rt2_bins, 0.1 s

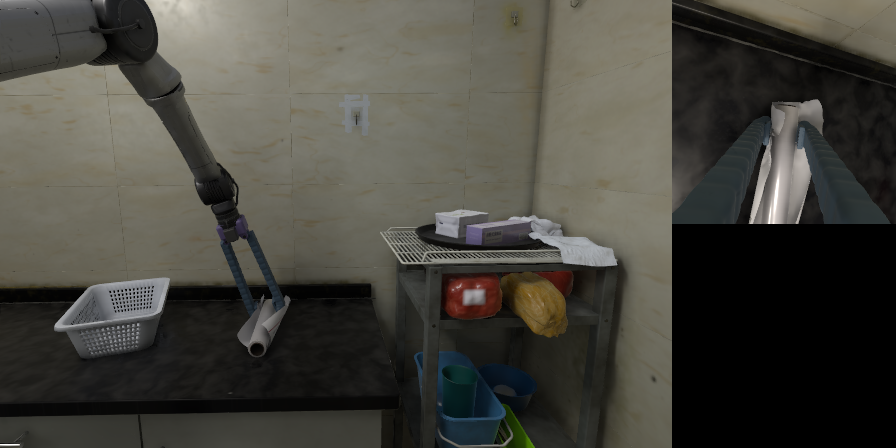R 450 -849 38, -3 -34 -94, -66 -70 28, 47. Camera -461 -223 489, 69 -71 -17, -72 -69 -1

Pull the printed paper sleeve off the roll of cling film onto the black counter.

0 128 128 128 128 128 128 196
